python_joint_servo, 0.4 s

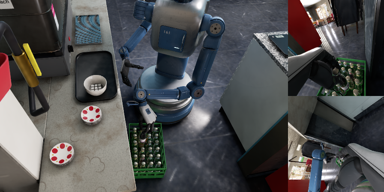R joints -61 1 22 128 112 -50 5, 260 -224 540, 38 92 7, 86 -32 -40, 136, tips 21 -16 175, 30 148 177, 6 149 178, -18 150 173, -40 147 146. L joints 20 4 -59 93 -26 -108 116, 619 -25 378, 28 -4 -96, -46 -88 -10, 17, tips 21 -43 176, 34 -80 177, 7 -84 178, -14 -61 80, -31 -59 72. Torso joints 90. Camera 1381 156 1726, -61 -16 -77, -32 95 5
right.servo_j([-1.058, 0.018, 0.381, 2.236, 1.963, -0.871, 0.096])
right.gripper.move(0.136)
right.move_thumb(0.021, -0.016, 0.175)
right.move_index(0.030, 0.148, 0.177)
right.move_middle(0.006, 0.149, 0.178)
right.move_ring(-0.018, 0.150, 0.173)
right.move_little(-0.040, 0.147, 0.146)
left.servo_j([0.358, 0.067, -1.029, 1.617, -0.456, -1.880, 2.029])
left.gripper.move(0.017)
left.move_thumb(0.021, -0.043, 0.176)
left.move_index(0.034, -0.080, 0.177)
left.move_middle(0.007, -0.084, 0.178)
left.move_ring(-0.014, -0.061, 0.080)
left.move_little(-0.031, -0.059, 0.072)
torso.move(0.090)

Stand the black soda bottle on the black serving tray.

right.servo_j([-1.058, 0.018, 0.381, 2.236, 1.962, -0.871, 0.096])
right.move_thumb(0.021, -0.015, 0.175)
left.servo_j([0.427, 0.113, -1.012, 1.851, -0.386, -1.967, 1.841])
left.gripper.move(0.003)
left.move_thumb(0.026, -0.081, 0.162)
left.move_index(0.030, -0.063, 0.170)
left.move_middle(0.007, -0.065, 0.169)
left.move_ring(-0.014, -0.060, 0.080)
left.move_little(-0.030, -0.059, 0.073)
